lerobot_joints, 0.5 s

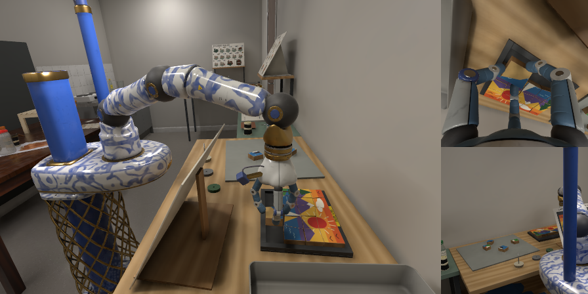R joints 37 66 17 42 -18 75 -112, 604 -333 89, -2 -1 -100, 4 100 -1, 42, tips 0 -27 146, 27 15 146, -26 15 146. Torso joints 590. Base. Camera 531 -817 448, -10 93 -35, 99 8 -6
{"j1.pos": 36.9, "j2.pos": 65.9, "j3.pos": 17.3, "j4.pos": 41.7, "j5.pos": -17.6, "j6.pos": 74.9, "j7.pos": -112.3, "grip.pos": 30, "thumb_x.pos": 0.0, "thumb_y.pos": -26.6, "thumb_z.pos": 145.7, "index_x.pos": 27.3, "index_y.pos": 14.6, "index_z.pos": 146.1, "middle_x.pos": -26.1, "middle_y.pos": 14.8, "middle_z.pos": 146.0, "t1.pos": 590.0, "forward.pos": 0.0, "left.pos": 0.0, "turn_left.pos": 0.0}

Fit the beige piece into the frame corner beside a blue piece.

{"j1.pos": 36.9, "j2.pos": 67.7, "j3.pos": 16.9, "j4.pos": 42.7, "j5.pos": -17.8, "j6.pos": 72.1, "j7.pos": -112.0, "grip.pos": 19, "thumb_x.pos": 0.0, "thumb_y.pos": -23.9, "thumb_z.pos": 144.3, "index_x.pos": 18.1, "index_y.pos": 12.5, "index_z.pos": 144.0, "middle_x.pos": -16.3, "middle_y.pos": 12.5, "middle_z.pos": 143.0, "t1.pos": 590.1, "forward.pos": 0.0, "left.pos": 0.2, "turn_left.pos": 0.0}
